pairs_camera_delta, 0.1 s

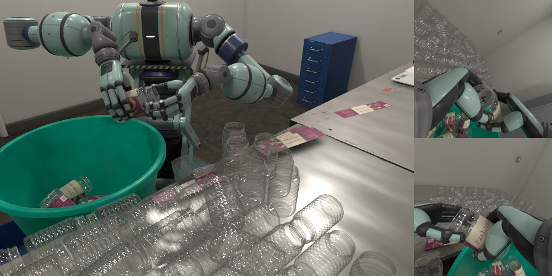R -199 -77 886, 39 84 38, -3 42 -91, 55, tips 15 10 124, 21 80 125, 4 80 125, -13 81 122. L -152 -105 874, -99 12 -7, -13 -67 73, 62, tips 15 -10 124, 21 -86 125, 4 -87 125, -13 -81 122. Camera 1353, -2 -87 -50

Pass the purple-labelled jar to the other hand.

R: position x=+0 y=+0 z=+0 rotation rx=+0.0 ry=+0.1 rz=+0.1 grip=-15 thumb thumb_x=+1 thumb_y=+21 thumb_z=-2 index index_x=+0 index_y=-11 index_z=-1 middle middle_x=+0 middle_y=-6 middle_z=-1 ring ring_x=+0 ring_y=-3 ring_z=+0 | L: position x=+3 y=+0 z=+0 rotation rx=+0.1 ry=+0.0 rz=+0.0 grip=+1 thumb thumb_x=+0 thumb_y=+0 thumb_z=+0 index index_x=+0 index_y=-1 index_z=+0 middle middle_x=+0 middle_y=-1 middle_z=+0 ring ring_x=+0 ring_y=-1 ring_z=+0
